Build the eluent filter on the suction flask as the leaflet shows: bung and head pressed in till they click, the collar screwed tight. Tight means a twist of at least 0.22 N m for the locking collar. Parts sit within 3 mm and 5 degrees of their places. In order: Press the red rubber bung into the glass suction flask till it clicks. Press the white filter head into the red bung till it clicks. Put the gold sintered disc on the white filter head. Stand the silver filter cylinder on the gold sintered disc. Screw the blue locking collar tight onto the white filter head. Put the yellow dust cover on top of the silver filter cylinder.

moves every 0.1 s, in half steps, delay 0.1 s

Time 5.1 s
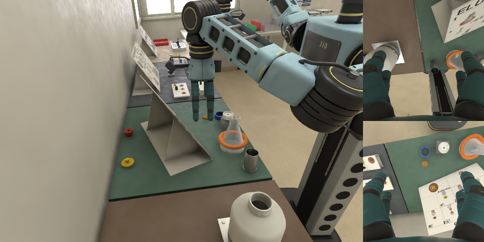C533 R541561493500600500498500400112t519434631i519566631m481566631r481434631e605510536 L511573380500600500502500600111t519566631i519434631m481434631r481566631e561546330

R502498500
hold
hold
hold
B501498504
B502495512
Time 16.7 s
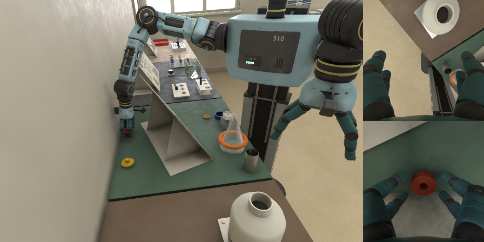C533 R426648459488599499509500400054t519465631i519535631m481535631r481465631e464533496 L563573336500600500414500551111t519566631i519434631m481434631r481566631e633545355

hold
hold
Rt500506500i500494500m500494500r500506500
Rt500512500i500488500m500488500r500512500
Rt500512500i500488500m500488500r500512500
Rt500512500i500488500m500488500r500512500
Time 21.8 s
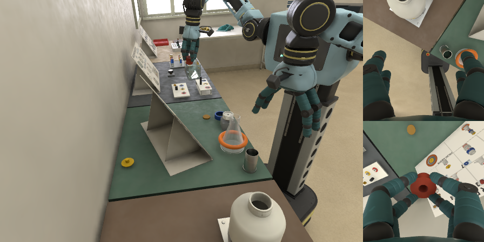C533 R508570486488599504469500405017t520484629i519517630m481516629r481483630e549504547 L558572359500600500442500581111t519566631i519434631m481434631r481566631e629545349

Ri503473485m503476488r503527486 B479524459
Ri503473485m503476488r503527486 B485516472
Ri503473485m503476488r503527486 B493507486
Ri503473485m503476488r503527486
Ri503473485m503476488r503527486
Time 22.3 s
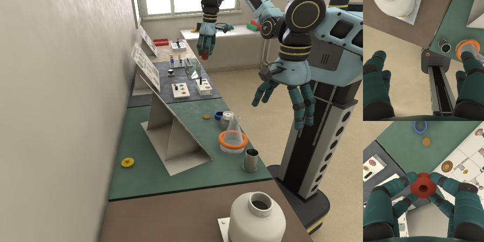C533 R524570497488599505458500409017t520484629i519517630m481516629r481483630e575504554 L559573365500600500452500588111t519566631i519434631m481434631r481566631e627545347

Ri503473485m503476488r503527486
Ri503473485m503476488r503527486
Ri503473485m503476488r503527486
Ri503473485m503476488r503527486
Ri503473485m503476488r503527486
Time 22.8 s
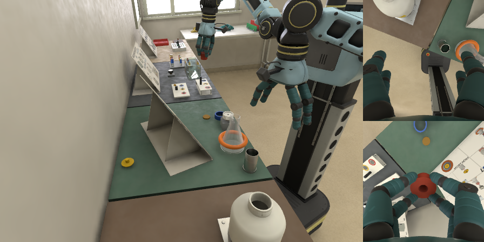C533 R523570497488599505458500409017t520484629i519517630m481516629r481483630e575504555 L558572365500600500452500588111t519566631i519434631m481434631r481566631e627545347

R500500500i503473485m503476488r503527486
Ri503473485m503476488r503527486
Ri503473485m503476488r503527486
Ri503473485m503476488r503527486
Ri503473485m503476488r503527486
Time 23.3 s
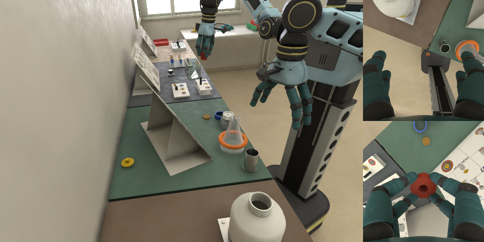C533 R522570497489599505458500409017t520484629i519517630m481516629r481483630e575504554 L558573365500600500452500588111t519566631i519434631m481434631r481566631e627545347

Ri503473485m503476488r503527486
R502498502i503473485m503476488r503527486
R499496510500504500500i503473485m503476488r503527486
R499494522500508500500i503473485m503476488r503527486
R497490539500516500500i503473485m503476488r503527486
R496490555500522500500i503473485m503476488r503527486
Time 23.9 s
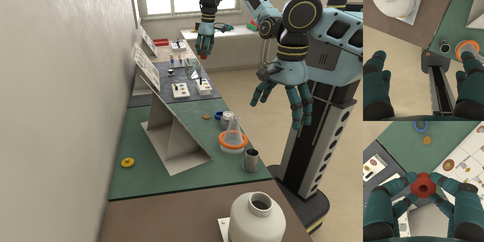C533 R522570498489599505456500410017t520484629i519517630m481516629r481483630e576505555 L558573365500600500452500588111t519566631i519434631m481434631r481566631e627545347

R498494569500528498500t498516493i503472484m503475487r503528485e516534538
R502502572500528498500t498519492i503468481m503471485r503532482e509558551
R507512562500526498500t498521490i503464477m503468481r503535478e494584557
R510520545502520498500t498523488i503463474m503466478r503537475e477602554
R510524525502514498500i503463475m503466479r503537476e462618544
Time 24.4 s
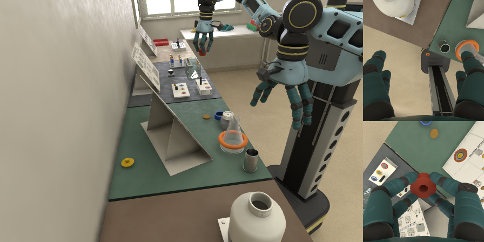C533 R522570512491599506440499420017t520484629i519517630m481515629r481483630e579514564 L558573365500600500452500587111t519566631i519434631m481434631r481566631e627545347

R510524511502510498500i503463475m503466479r503537476e452628529
R510522499i503463475m503466479r503537476e450622515
R511520490502502500500i503463475m503466479r503537476e454602503
R512520482502498500500i503463475m503466479r503537476e457582494
R510520474502494500500t498522489i503464476m503466479r503536477e460562490
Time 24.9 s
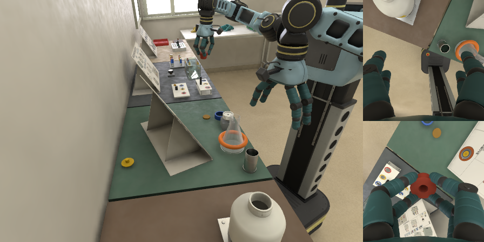C533 R523575514493600506436500423016t520484629i519516629m481515629r481484630e572537571 L558573365500600500452500588111t519566631i519434631m481434631r481566631e627545347

R511518466502492500500t498516493i504470483m504474486r504529484e459548484
R510516460500488498500t498514494i504473485m504477488r504526486
R512514454500486498500i504473485m504476488r504526486e460528475
R511510450500482498500i504473485m504476488r504527486
R510506446500480498500i504473486m504476489r504527486
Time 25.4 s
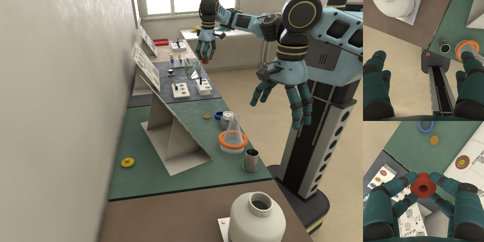C533 R525579506493600506442501419017t519483629i519517629m481516629r481483630e564547568 L558573365500600500452500588111t519566631i519434631m481434631r481566631e627545347

R510500446498478498500i504473486m504476489r504527486
R509494448498478498500i504473485m504476488r504527486
R508490456498478498500i504473485m504476488r504527486
R505486465500480498500i504473485m504476488r504527486e470496474
R502482473500482498500i504473485m504476488r504527486
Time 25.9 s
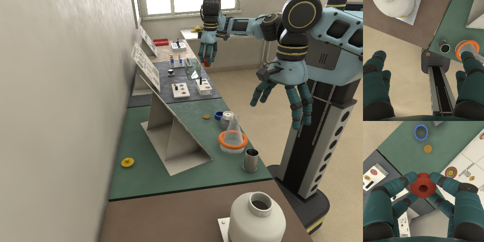C533 R526579496494600504453501411017t519483629i519517630m481516630r481483630e555553560 L558573365500600500452500588111t519566631i519434631m481434631r481566631e627545347

R501478482500486498500i504473485m504476488r504527486
R499478490498488498500i504473485m504476488r504527486
R496478499i504473485m504476488r504527486
R495478505i504473485m504476488r504527486
R495478509500498500500i504473485m504476488r504527486
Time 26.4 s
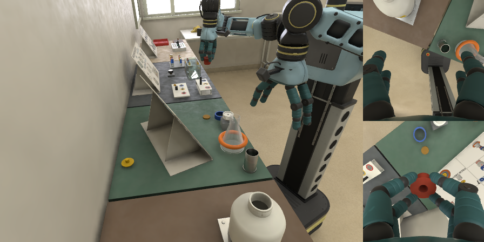C533 R525574493495600503463501407017t519483629i519517630m481516630r481483630e551552556 L558573365500600500452500588111t519566631i519434631m481434631r481566631e627545347

R495480511i504473485m505476488r504527486
R497484510i504473485m505476488r504527486
R497488508i504473485m505476488r504527486
R499492504i504473485m505476488r504527486
Ri504473485m505476488r505527486
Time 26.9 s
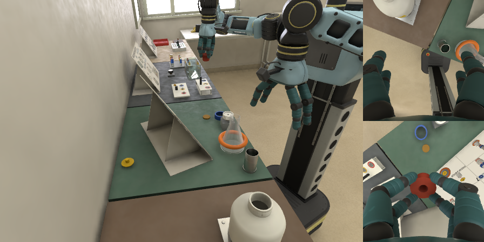C533 R524571495495600503464501407017t519483629i519517630m481516630r481483630e552550557 L558573365500600500452500587111t519566631i519434631m481434631r481566631e627545347

Ri505473485m505476488r505527486
Ri505473485m505476488r505527486
Ri505473485m505476488r505527486
Ri505473485m505476488r505527486
Ri505473485m505476488r505527486
Ri505473485m505476487r505527485
Ri505473485m505476487r505527485
Ri505473485m505476488r505527486
Ri505473485m505476488r505527485
R504498501i505473485m505476488r505527485
Ri505473485m505476488r505527485
Ri505473485m505476488r505527485
Ri505473485m505476488r505527485
Ri505473485m505476488r505527485
Ri505473485m505476488r505527485
Ri505473485m505476488r505527485
Ri505473485m505476488r505527485
Ri505473485m505476488r505527485
Ri505473485m505476488r505527485
R504500499i505473485m505476488r505527485e500492500 Le498500502
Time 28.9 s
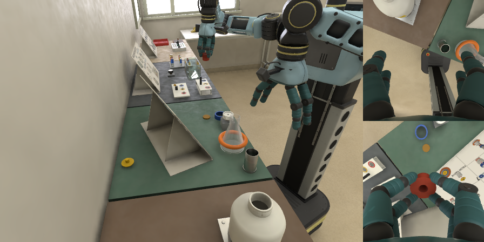C533 R524571495495600503464501407017t519483629i519517629m481516629r481483630e552549557 L558573365500600500452500588111t519566631i519434631m481434631r481566631e627545347

R511508480i505473485m505476488r505527485e491494491
R520516457i505473485m506476488r505527485
R530528427i505473485m506476488r505527485
R537538404i505473485m506476488r505527485e453508440
R541544391t497516494i505471484m506474487r505529484e450498430
